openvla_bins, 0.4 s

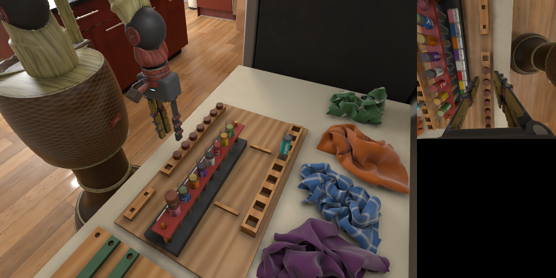R -105 -22 689, 8 73 68, -86 -29 41, 36. Camera 595, -4 -71 -70

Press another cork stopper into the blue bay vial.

131 153 151 128 128 128 70
